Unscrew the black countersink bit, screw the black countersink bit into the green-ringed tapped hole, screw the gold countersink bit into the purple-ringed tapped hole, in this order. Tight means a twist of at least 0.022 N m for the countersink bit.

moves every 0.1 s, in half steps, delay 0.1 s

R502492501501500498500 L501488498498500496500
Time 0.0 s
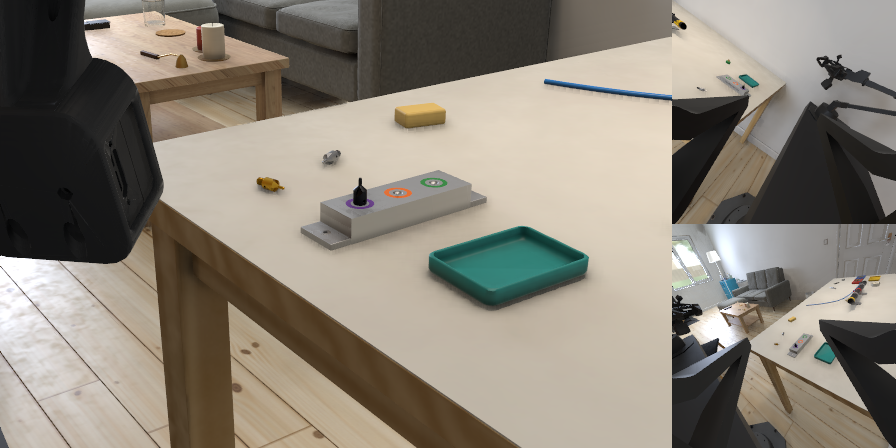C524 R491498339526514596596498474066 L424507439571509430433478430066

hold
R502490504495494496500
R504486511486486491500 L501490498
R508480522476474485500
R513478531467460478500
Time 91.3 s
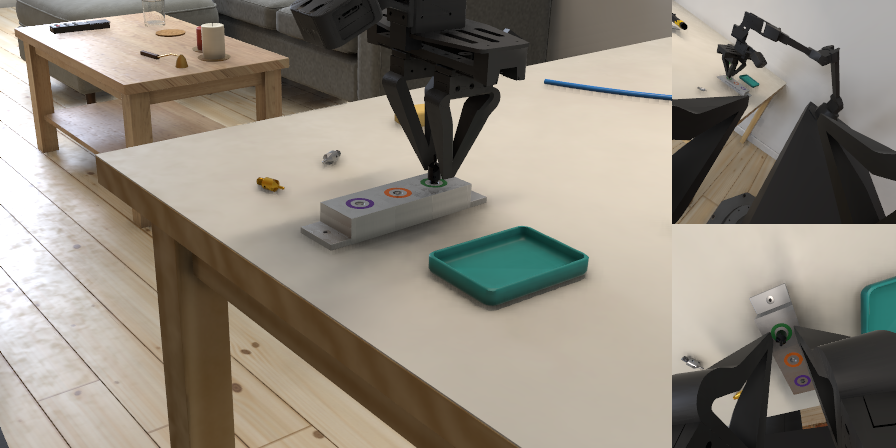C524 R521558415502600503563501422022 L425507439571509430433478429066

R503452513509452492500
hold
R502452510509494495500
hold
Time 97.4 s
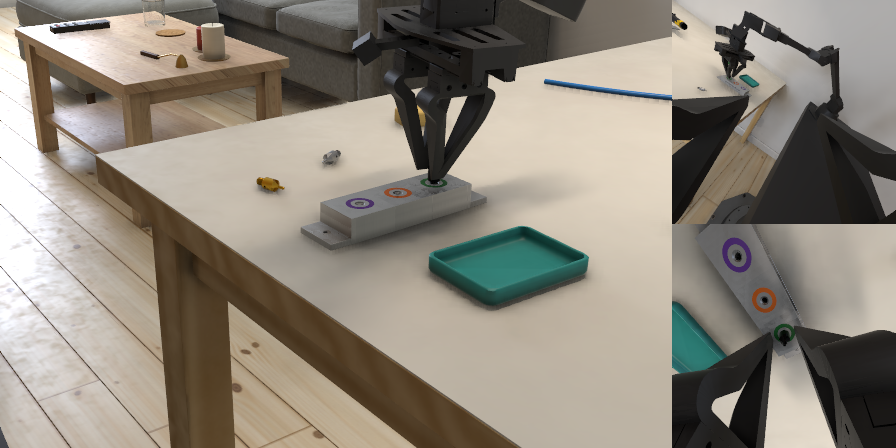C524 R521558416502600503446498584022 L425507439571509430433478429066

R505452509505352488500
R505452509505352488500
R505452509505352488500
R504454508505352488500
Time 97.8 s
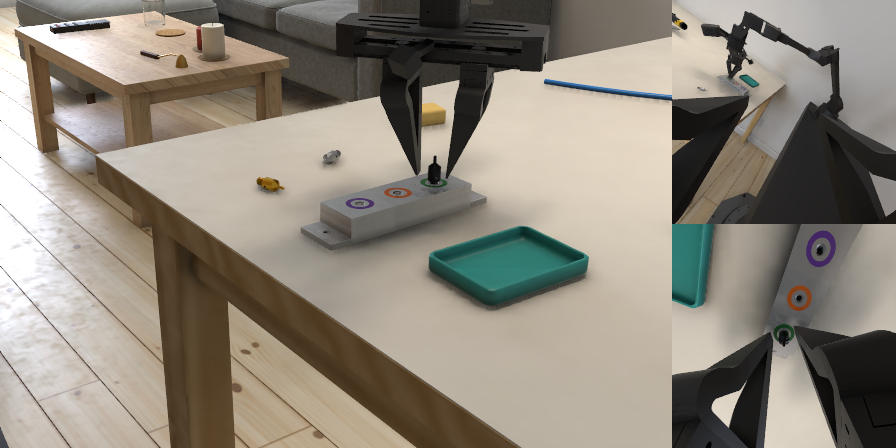C524 R521558416502600503401502512022 L425507439571509430433478429066

R504454508503354487500
R504454508503354487500
R504454511505352488500
R501454511505352488500
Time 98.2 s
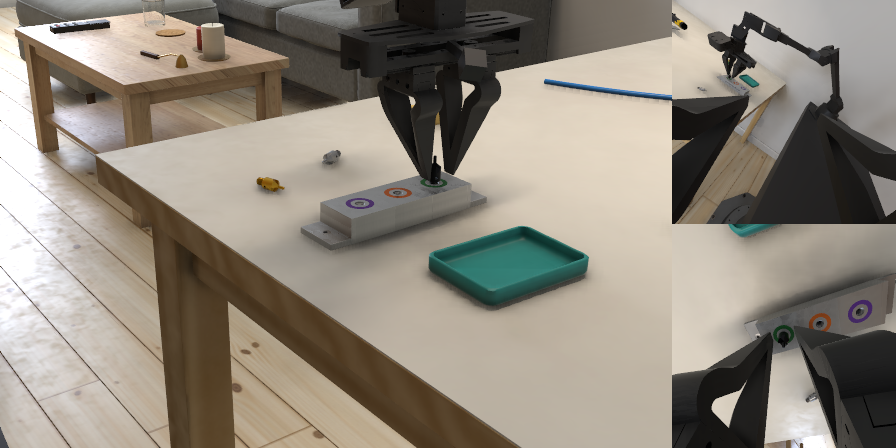C524 R521558416502600503427504432022 L425507439571509430433478429066

R502454510505352488500
R502454510505352488500
R502452510505352488500
R502452510505352488500
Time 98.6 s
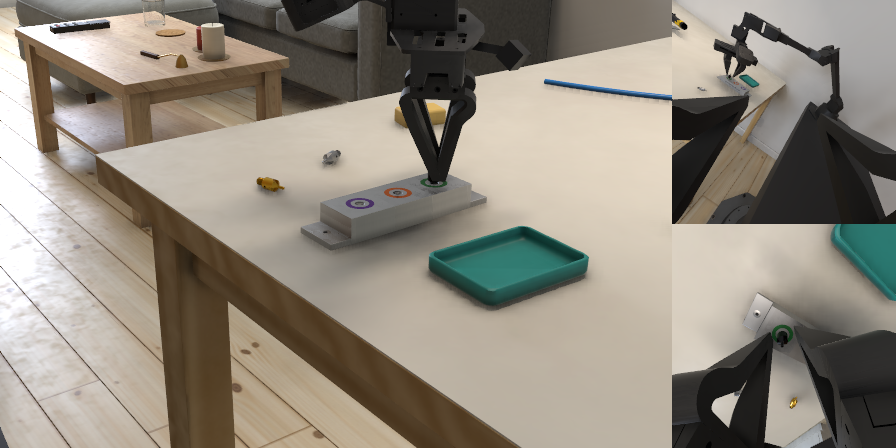C524 R521558416502600503505503400022 L425507439571509430433478429066

R502452510505354488500
R502452510505372488500
R502452510506396489500
R502454510506434492500
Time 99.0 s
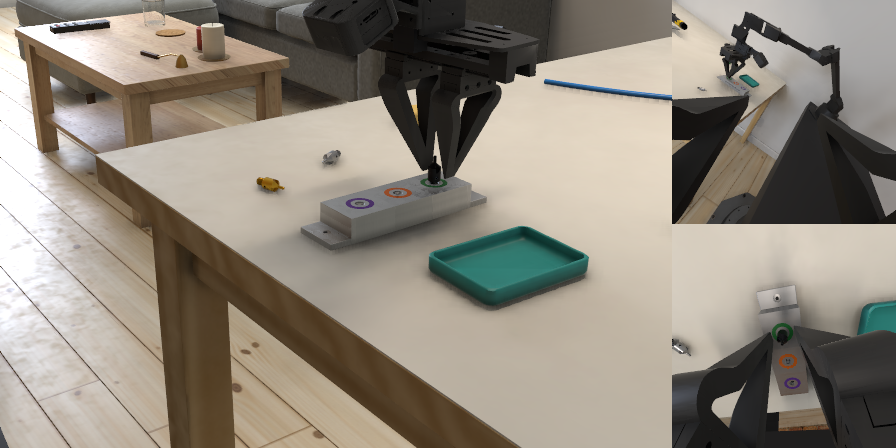C524 R521558416503600503574500432022 L425507439571509430433478429066

R502454510
hold
hold
R502454510508498496478
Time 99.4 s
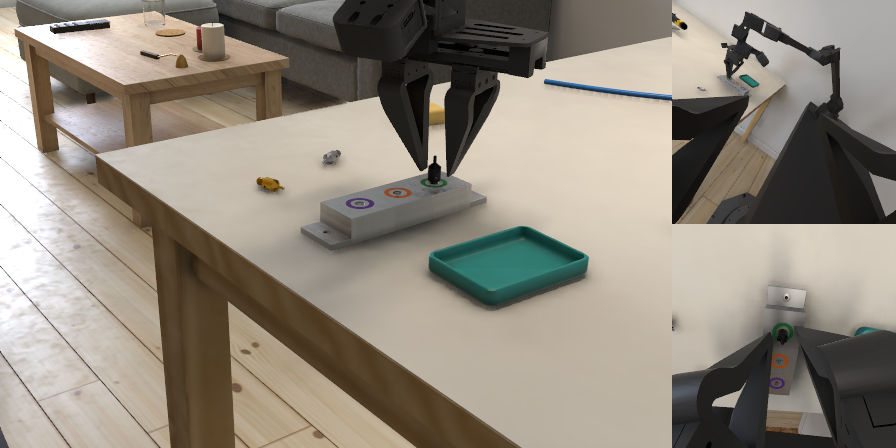C524 R521558416503600504582500443022 L425507439571509430433478429066

hold
hold
hold
R504458511510526498500
R503462513509574502500
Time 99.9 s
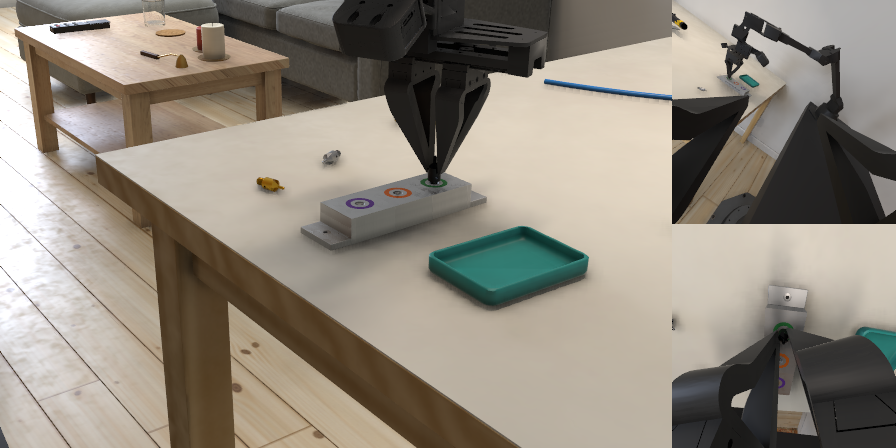C524 R521558416503600504583500444008 L424507439571509430433478429066

R503466513510618503500
R503466513511642506500
R504466514512646505500
R504466514512648505500
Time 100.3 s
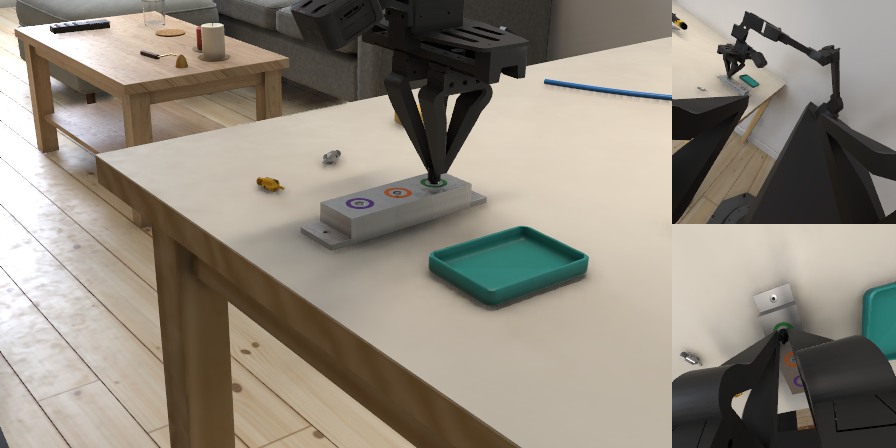C524 R521558416502600503531502405008 L425507439571509430433478429066

R504466514512648505500
R504466514510648503500
R505466512510648503500
R505466512510648503500
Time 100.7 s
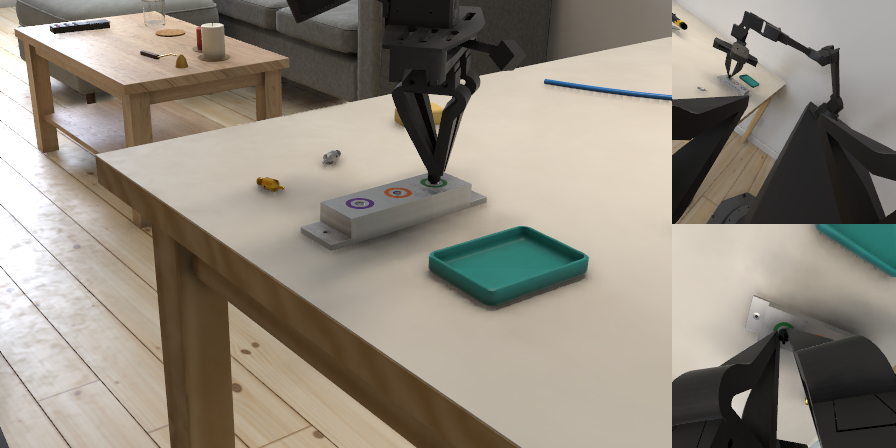C524 R521558416502600503447504415008 L425507439571509430433478429066

R505466512512648505500
R507466511512648505500
R507466511512648505500
R507466511512648505500
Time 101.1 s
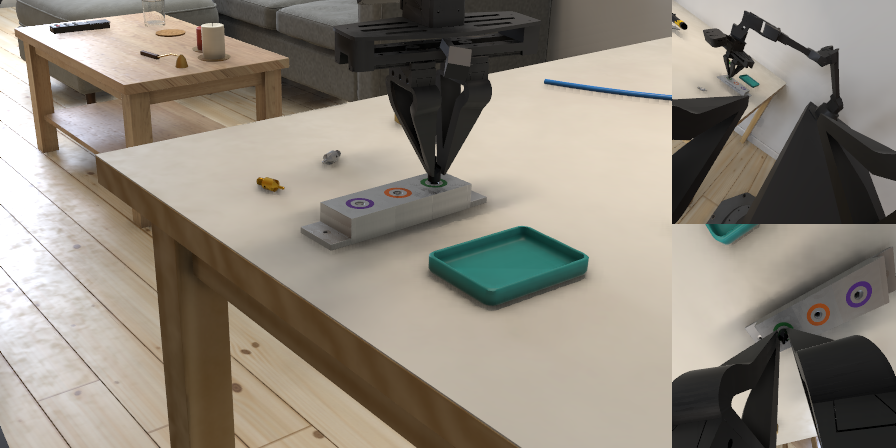C524 R521558416502600503401503487008 L425507439571509430433478429066

R507466511512648505500
R507466511512648505500
R507466511512648505500
R507466511512648505500
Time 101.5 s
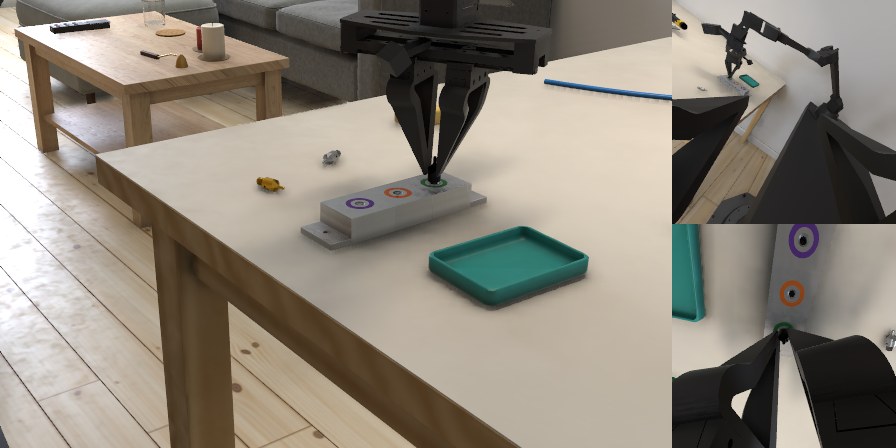C524 R521558416502600503426500567008 L425507439571509430433478429066

R505466509512648505500
R505466509512648505500
R505466509512648505500
R505466509512650505500
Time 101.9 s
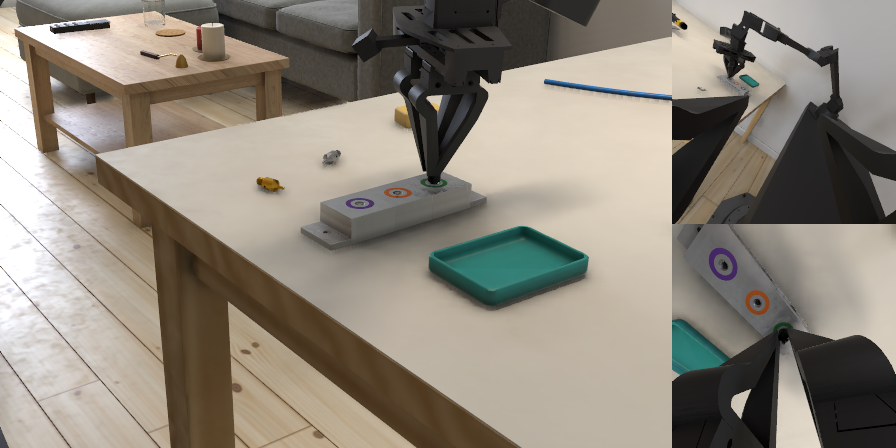C524 R521558416502600503504497600009 L424507439571509430433478429066

R504466511512650505500
R504466511512648505500
R504466511513648503500
R504466511513648503500
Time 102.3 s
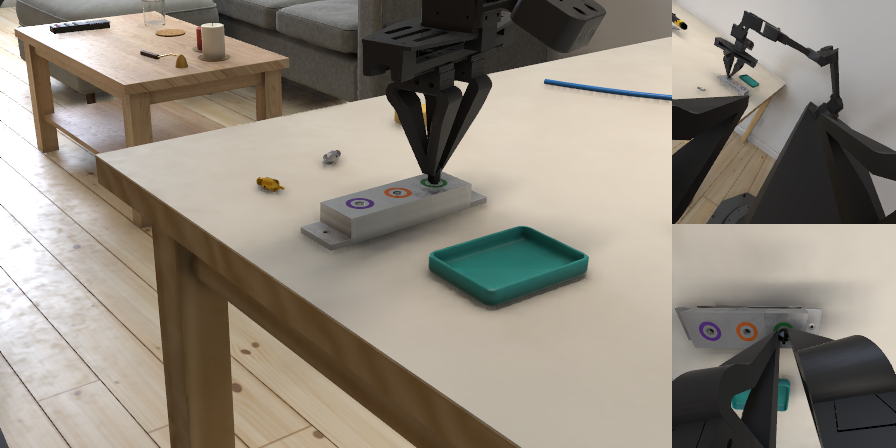C524 R521558416502600503580497560009 L425507439571509430433478429066

R504466511513638503500
R504466511512618502500
R504466511511586499500
R504466511510548498500
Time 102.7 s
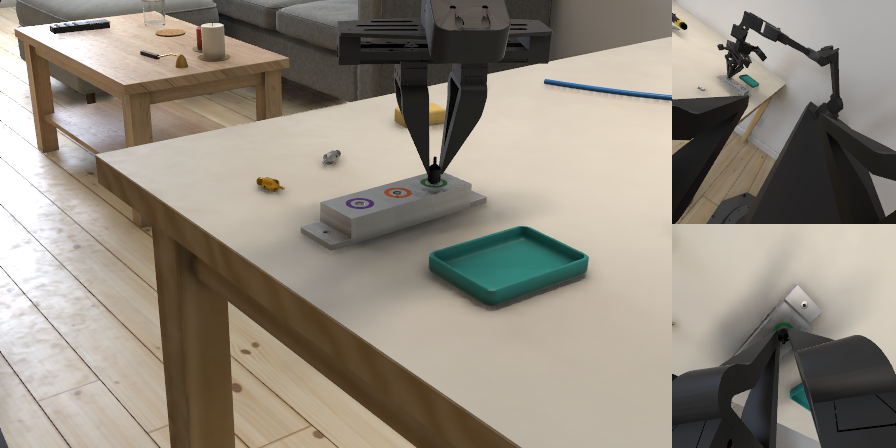C524 R521558416502600503599499487009 L425507439571509430433478429066

hold
hold
R504466511508502496513
hold
